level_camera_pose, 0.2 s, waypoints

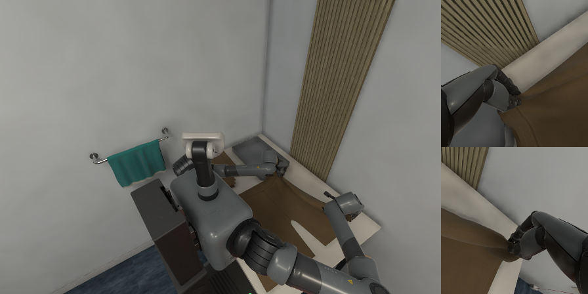R 526 921 549, 0 100 -1, 84 1 54, 0, tips 16 36 124, 24 52 125, 6 51 125, -13 48 121. L 290 955 846, 0 100 0, -79 0 -61, 0, tips 17 -36 124, 24 -52 125, 6 -50 124, -13 -48 121. Base. Camera 1034, -5 64 76, 100 8 0
R632730387500600499584501554000t500500500i500500500m500500500r500500500 L572739462500600500421500439000t500500500i500500500m500500500r500500500 B500500500

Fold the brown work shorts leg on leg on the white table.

R631729387499600499584501554000t505538481i498475487m500487493 L572738461500600499421499438000t506463481i498523489m500510494 B501500500
